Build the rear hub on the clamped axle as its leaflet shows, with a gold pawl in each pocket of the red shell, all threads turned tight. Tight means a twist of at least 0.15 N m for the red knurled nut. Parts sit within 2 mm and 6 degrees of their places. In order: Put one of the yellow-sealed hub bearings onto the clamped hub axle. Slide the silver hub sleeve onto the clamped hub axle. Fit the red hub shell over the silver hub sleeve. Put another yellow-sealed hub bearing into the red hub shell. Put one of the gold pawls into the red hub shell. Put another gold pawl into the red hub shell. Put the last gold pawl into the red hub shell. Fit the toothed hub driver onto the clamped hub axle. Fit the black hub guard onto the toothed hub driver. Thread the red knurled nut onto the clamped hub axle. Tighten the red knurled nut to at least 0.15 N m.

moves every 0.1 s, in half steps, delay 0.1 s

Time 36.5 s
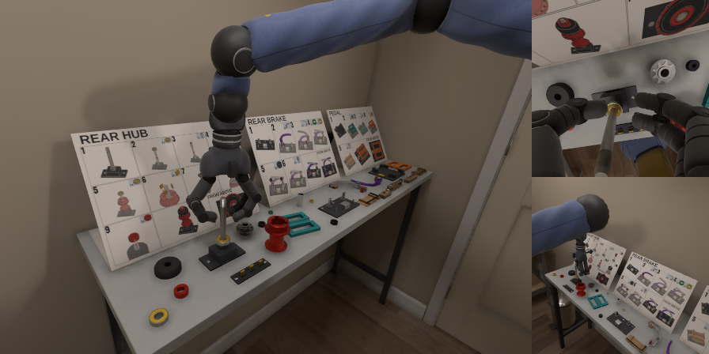C523 R485590389498600498589503546031t500473659i515527660m485526660e588468411

R556470592502496499500t500503499i500498499m500498499e562488525
R571480592501494498500t500503499i500497499m500498499e572498531
R583492588501492498500e574506532
R586498585501492498500t500498501i500500501m500500501e578508531
R589504582501492498500m500501501e578512529
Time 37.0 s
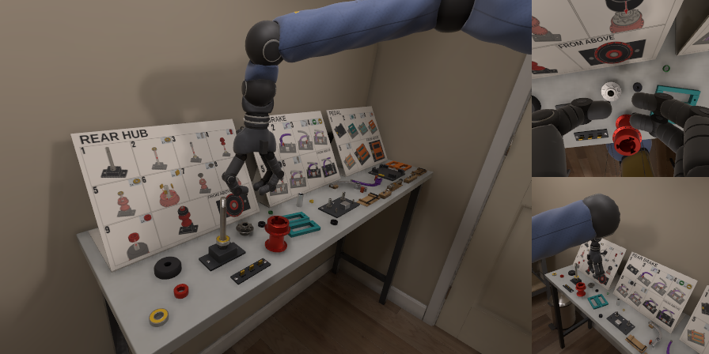C523 R502585413499600499586502551023t500478657i515523659m485524659e606465418

R590508578502492499500e577516527
R593512575502492499500e581520526
R594516572501494498500t500499500e578522523
R593518568501496498500e573526520
R585520562
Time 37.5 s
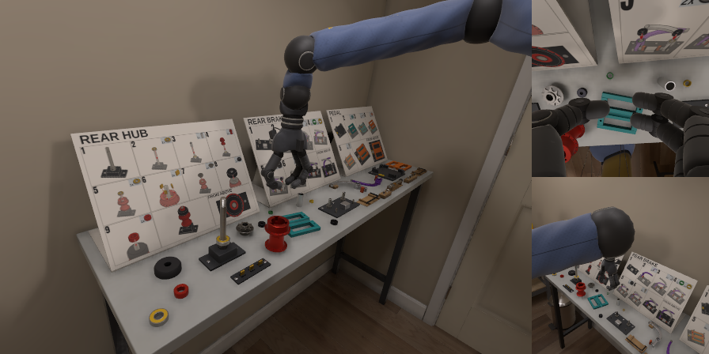C523 R526589434499600499582501557028t500474659i515524660m485525660e629469425

R574520553502498499500e566542518
R555518538e546546515
R536512523
R515504510
hold
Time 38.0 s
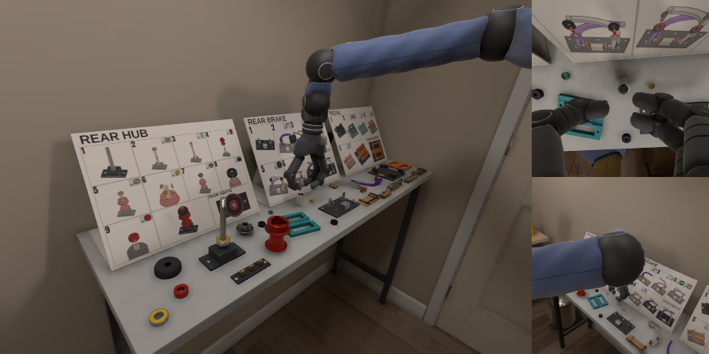C523 R541594445499600500581501558028t500474658i515524660m485525660e645477429

hold
hold
R495506506
R489514514501500498500
R488518514
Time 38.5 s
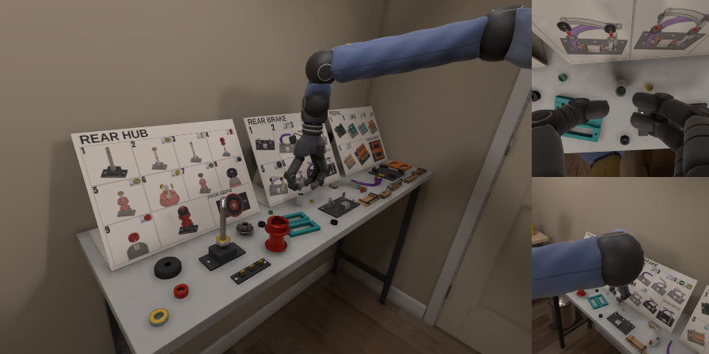C523 R541595446500600500581500558028t500474658i515524660m485525660e645478429

R488516510
R497518503
R502524499
R501526498e497528505
R501526498e500536506
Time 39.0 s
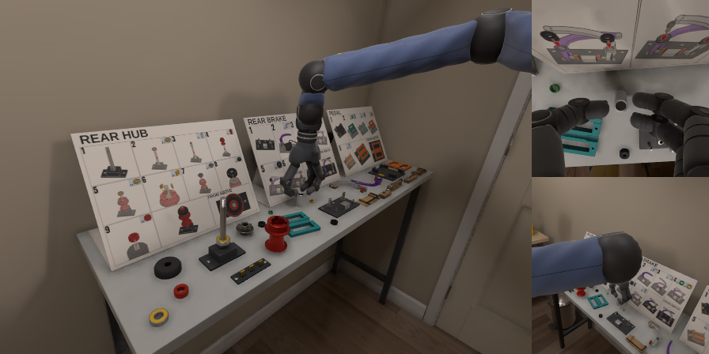C523 R539601448501600500581499558028t500474658i515524660m485525660e640479429

R501520498e497530505
R501512498
R501504496
R501502496t500504500i500496500m500496500
Rt500505500i500495500m500495500
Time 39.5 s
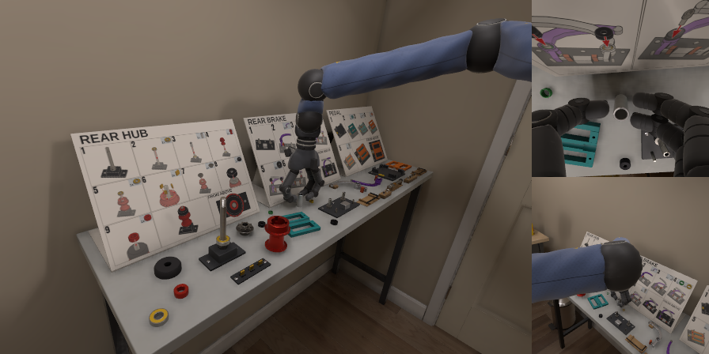C523 R539606448501600500581499558028t500474658i515524660m485525660e640484430

Ri500495500m500495500
Rt500503500i500495500m500495500
Rt500503500i500495500m500495500
Ri500495500m500495500
Rt500503500i500495500m500495500
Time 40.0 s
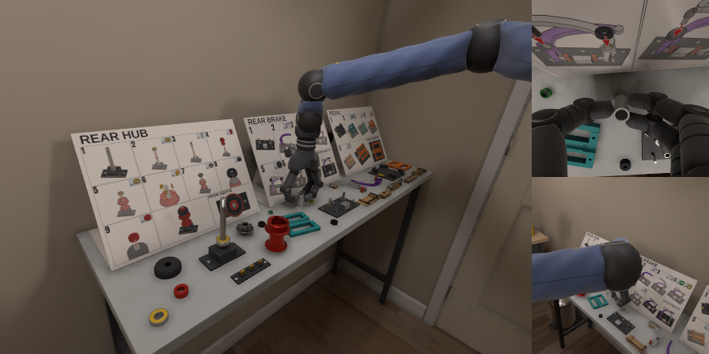C523 R539606448501600500581499558014t500480659i515517660m485517660e640484430

Rt500504500i500495500m500495500
Rt500499500i500495500m500499500
Rt500500499i500499499m500499499
Rt500502498i500499498m500498498
Rt500504497m500497498
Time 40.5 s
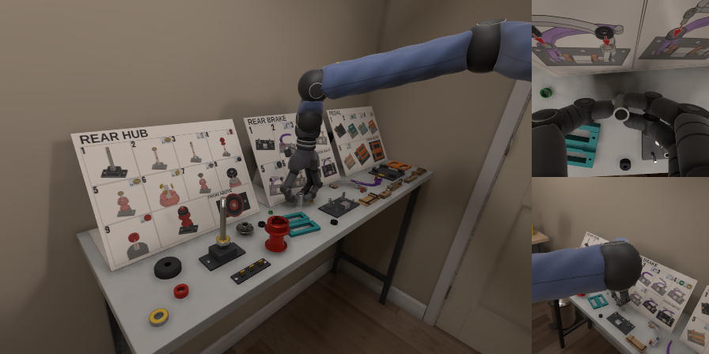C523 R539606448501600500581499558010t500481659i515512660m485514660e640484430

Rt500504498i500499499
R501488498i500498500m500497499
R501482498
R498474494
R494468487
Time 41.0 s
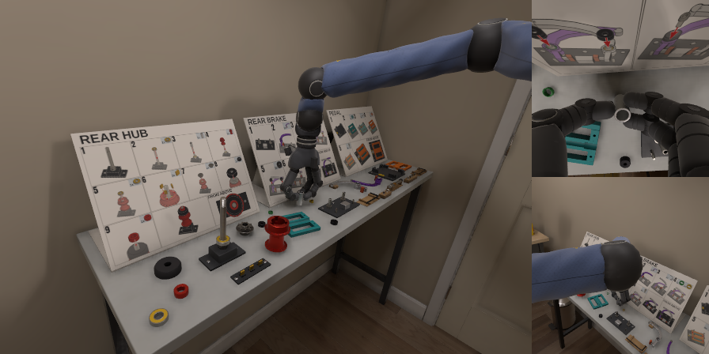C523 R539605448501600500581499558009t500482658i515513660m485514660e640484430

R480450468
R466432448
R454422430500498500500e461464489
R447420420i500497498e454462486
R444422417t500504499m500496498e449460484
